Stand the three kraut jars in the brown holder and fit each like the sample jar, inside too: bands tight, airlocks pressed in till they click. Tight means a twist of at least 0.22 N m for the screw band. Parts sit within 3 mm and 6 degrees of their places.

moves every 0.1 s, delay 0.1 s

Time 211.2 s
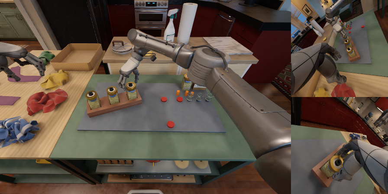C546 R478614383498600500427499432067t512510634i526593636m507593635r489543571e544554332 L381574351500600500415500447067t512491634i525407636m507407635r489457571e349536254 E500546

Rt502510501i500490500m500490500
R502500498t501506501i500490500m500489500
Rt500498500i500489500m500493500
R501500498500501499500t500507499i499497500m499497499
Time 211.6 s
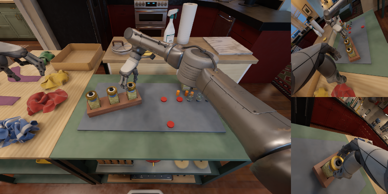C546 R478614383500600500430499428052t513515635i526583636m507583636r489543571e541554332 L381574351500600500415500447067t512491634i525407636m507407635r489457571e348536254 E500546

R502500499501512499500t502520496i499494498m499494497r500500497e519497503
R502500500501526500500t503531493i498491497m499490496
R503500499500541500500t502529494i498488498m500488497r500500497
R502499499500550501500t502528494i498484497m500485496r500500497e563487501
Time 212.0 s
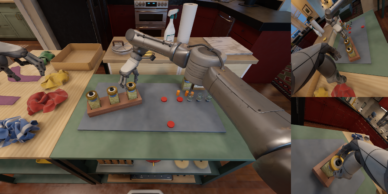C546 R479614383501600500419501442050t513517634i526583635m507583635r489544569e551552333 L381574351500600500415500447067t512491634i525407636m507407635r489457571e349536255 E500546

R501499498501551501500t502527494r500500497
R501499498501547501500t502528494r500500497e533465496
R500499498501542502500t502528494r500501497e514454495
R501499499501537502500t502528494i498485498m500486497r500501497
